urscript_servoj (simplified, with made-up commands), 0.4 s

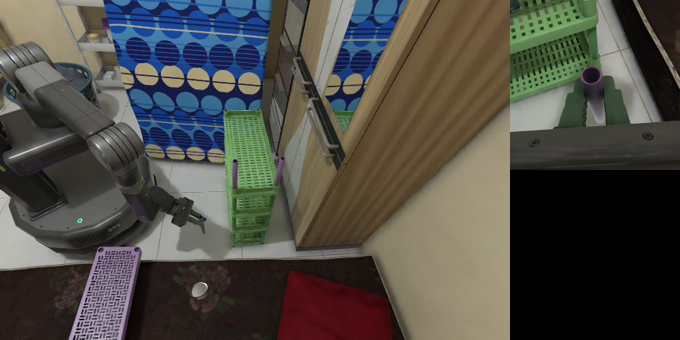R joints 80 103 74 149 50 2, 288 -491 89, 50 -62 -61, -78 -63 0, 15. Torso joints 174. Camera 69 -959 1055, 47 43 -77, 73 -67 8
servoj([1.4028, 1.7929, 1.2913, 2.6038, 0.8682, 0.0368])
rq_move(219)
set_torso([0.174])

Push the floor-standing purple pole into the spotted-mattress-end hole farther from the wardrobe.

servoj([1.3103, 1.6223, 1.5282, 2.5980, 0.9229, -0.0070])
rq_move(254)
